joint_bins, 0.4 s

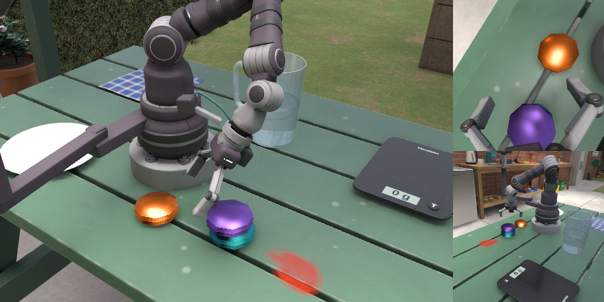R joints -32 56 -64 117 -24 44 -53, 154 -132 80, -40 -39 -83, -69 72 0, 92. Camera 519 -568 520, -48 69 -54, 82 57 0

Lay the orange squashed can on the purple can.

189 123 149 122 113 144 191 255
